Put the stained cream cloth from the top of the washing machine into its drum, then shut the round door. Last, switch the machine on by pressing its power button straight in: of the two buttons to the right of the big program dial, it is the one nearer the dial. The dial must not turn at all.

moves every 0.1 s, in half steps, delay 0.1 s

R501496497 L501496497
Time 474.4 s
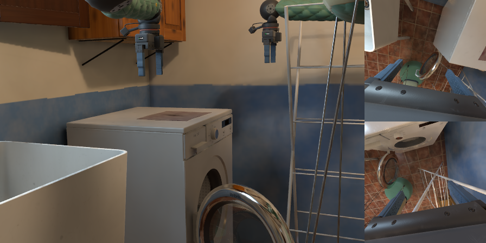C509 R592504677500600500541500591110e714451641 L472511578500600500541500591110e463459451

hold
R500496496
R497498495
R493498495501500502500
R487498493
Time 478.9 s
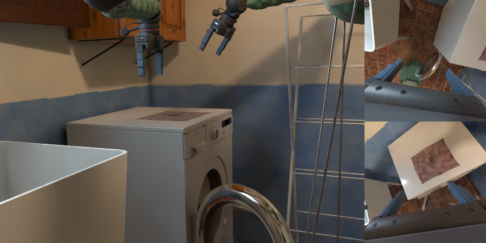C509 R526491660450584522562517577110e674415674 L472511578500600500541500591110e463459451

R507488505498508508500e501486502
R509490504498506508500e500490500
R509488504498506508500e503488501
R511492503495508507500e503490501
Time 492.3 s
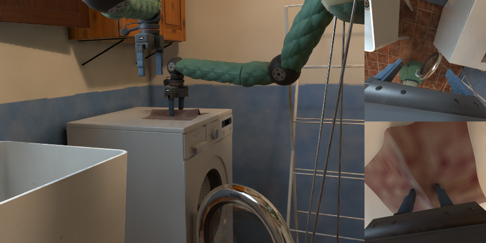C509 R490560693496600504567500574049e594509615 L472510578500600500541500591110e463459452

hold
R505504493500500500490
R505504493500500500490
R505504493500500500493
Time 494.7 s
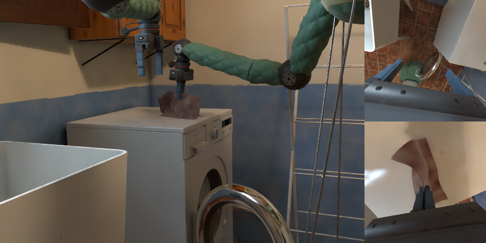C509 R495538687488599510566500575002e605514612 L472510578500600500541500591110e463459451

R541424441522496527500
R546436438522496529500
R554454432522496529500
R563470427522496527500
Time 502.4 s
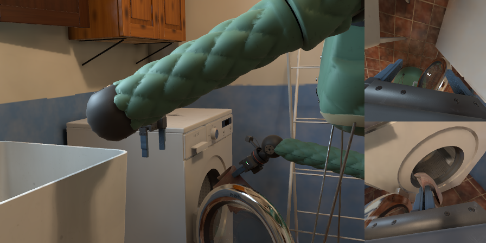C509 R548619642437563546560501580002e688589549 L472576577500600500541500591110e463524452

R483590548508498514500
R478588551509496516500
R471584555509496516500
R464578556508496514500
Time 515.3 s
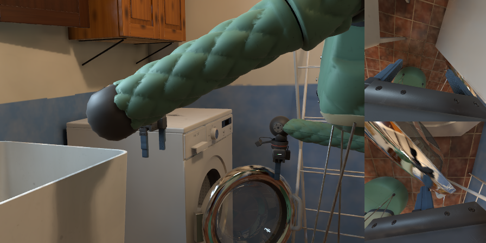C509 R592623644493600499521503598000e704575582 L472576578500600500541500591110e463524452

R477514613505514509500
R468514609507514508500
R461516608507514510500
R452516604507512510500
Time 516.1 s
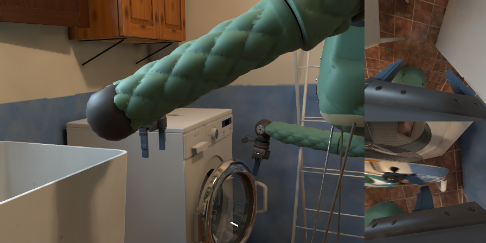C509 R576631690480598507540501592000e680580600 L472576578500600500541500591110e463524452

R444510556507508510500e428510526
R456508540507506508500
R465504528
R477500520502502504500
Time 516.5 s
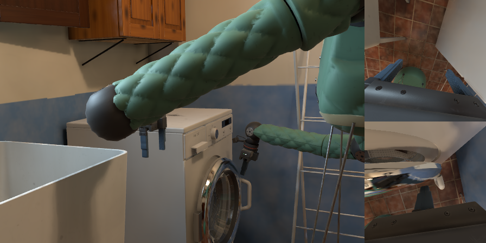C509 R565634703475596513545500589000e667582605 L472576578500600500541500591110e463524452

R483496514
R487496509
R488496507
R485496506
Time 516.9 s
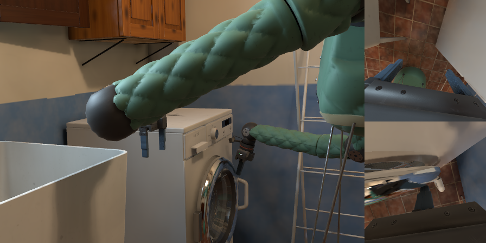C509 R561635706474596513546501589000e663582607 L472576578500600500541500591110e463524452

R485496506
R485496506
R485496506
R483496507
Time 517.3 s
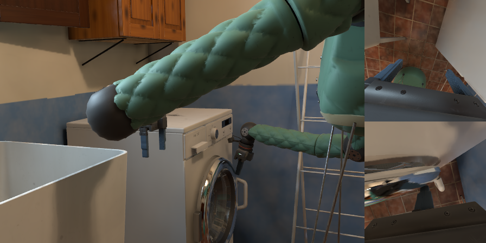C509 R561635706475596512546501589000e662582608 L472576578500600500541500591110e463524452

R483496507
R492496502
R494496501
L504494498
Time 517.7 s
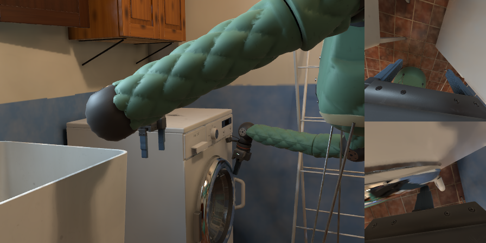C509 R558635707475596513546500589000e660582609 L472576578500600500541500591110e463524452

R492496502 L501496497
R490496503
hold
hold
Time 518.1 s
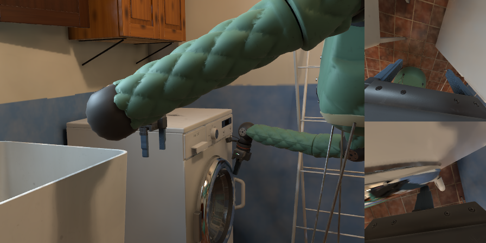C509 R558635707475596513546500589000e660582609 L472576578500600500541500591110e463524452

R512484493503500505500
R528472485505500509500 L502498499
R534456475511502519500
R522442474518502529500
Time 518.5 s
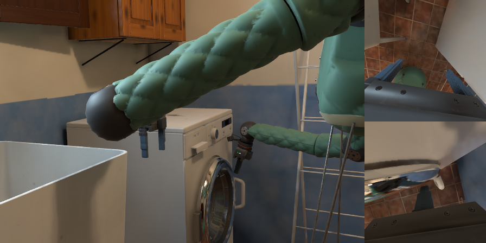C509 R560633706473595514546500589000e663582607 L472576578500600500541500591110e463524452

R511438478521502534500 L502494495
R500440487521502534500
R492446489519504535500e508522439
R489446492519504535500e500522441 L500500500
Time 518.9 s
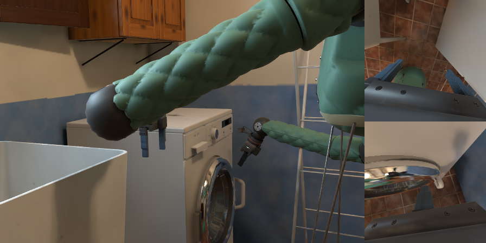C509 R563621702453584526547499588000e673585595 L472576577500600500541500591110e463524451

R485444494520502537500e496520447
R486442499520502537500
R483440502520502537500
R481436508520502537500 L502496499
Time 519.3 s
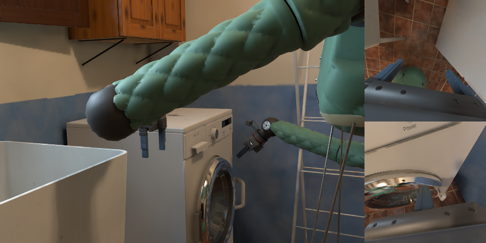C509 R560610702435566538550499587000e674589583 L472576578500600500541500591110e463524452

R481436511520502537500
R480434513517500536500
R479434516516500534500e488502502
R480436518516500534500e486502508
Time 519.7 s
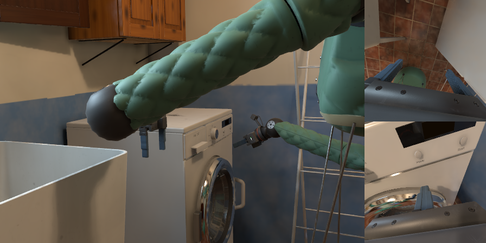C509 R556597704421541546550501586000e674590578 L472576578500600500541500591110e463524452

R483444518514500531500
R488454516512500523500
R491462512509500516500 L501496497
R494474506506500511500
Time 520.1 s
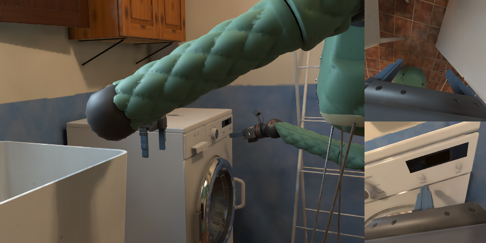C509 R552587708415519549550502587000e673590580 L472576578500600500541500591110e463524452

hold
hold
hold
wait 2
R496494500
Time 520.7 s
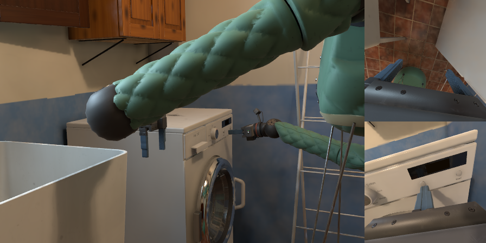C509 R551584709414514549550502587000e673590581 L472576578500600500541500591110e463524452

R491494500
R489494501
R489496501
R490496503
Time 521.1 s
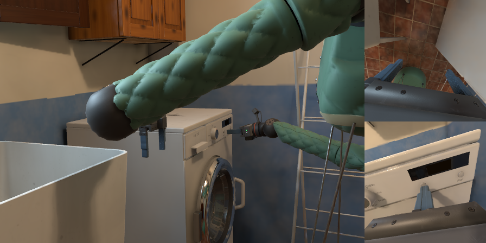C509 R549583710414514549550503587000e671590581 L472576578500600500541500591110e463524452

R490496503
R490496503
R489494501
R489494501
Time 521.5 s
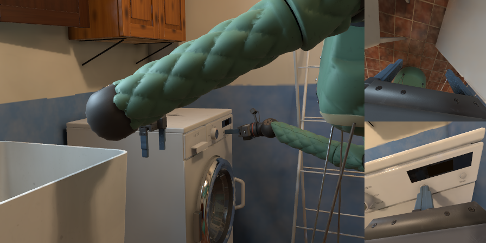C509 R547584711414514549550503587000e670590583 L472576578500600500541500591110e463524452

R489496501
R489496504
R501496497
hold
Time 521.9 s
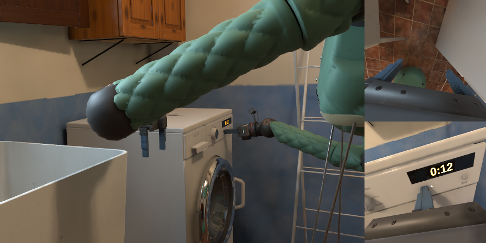C509 R546583711414514549550502587000e668590584 L472576578500600500541500591110e463524452

R502496499
hold
R501496497
hold
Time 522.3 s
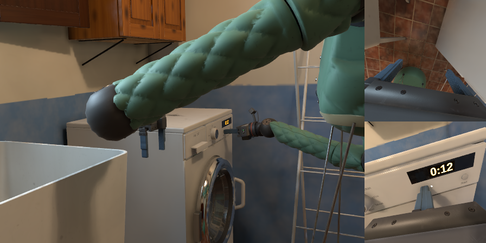C509 R546583711414514549550502587000e669590584 L472576578500600500541500591110e463524452

R506496494
R524496485
R544498472500502500540
R565500456501504502540
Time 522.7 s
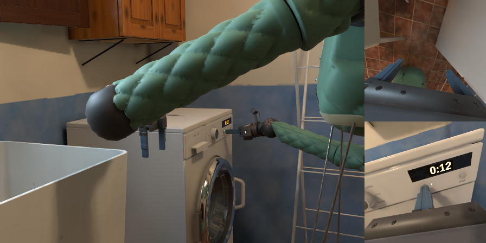C509 R549583709414514549550503586000e671590582 L472576578500600500541500591110e463524452

R575502445501506502540e546502429
R572504440501508502540e538504420
R562506441501508502540e531502424
R545504453501506502540
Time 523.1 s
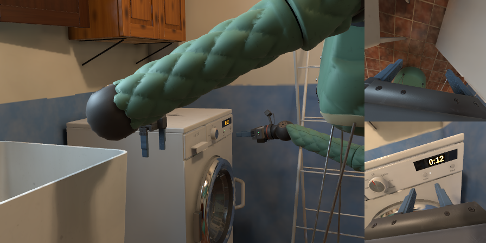C509 R563585698417513553554503584059e681590568 L472576577500600500541500591110e463524452

R529502466501506502540
R514498483501502502522
R504498495500500500500
R502498499
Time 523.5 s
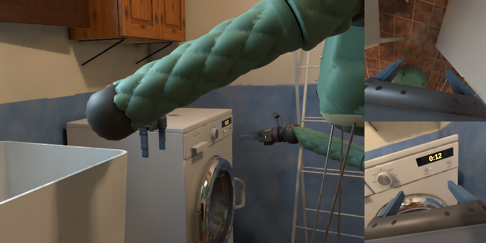C509 R569585693418512556557503582110e685590558 L472576578500600500541500591110e463524452

hold
R501496497
hold
R501494497
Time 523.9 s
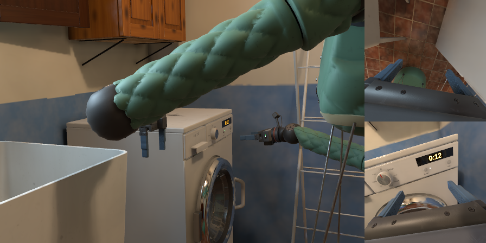C509 R569586693418513556557503582110e685590558 L472576578500600500541500591110e463524452

hold
R501496497
hold
hold
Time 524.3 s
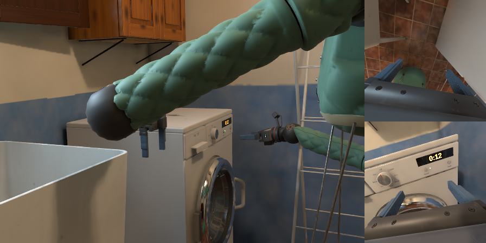C509 R569585692418513556556503582110e685590558 L472576578500600500541500591110e463524452

hold
hold
hold
hold
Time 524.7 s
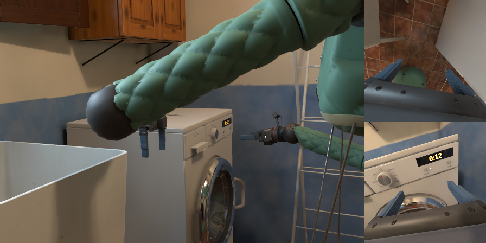C509 R569585692418513556556503582110e685590558 L472576578500600500541500591110e463524452

done
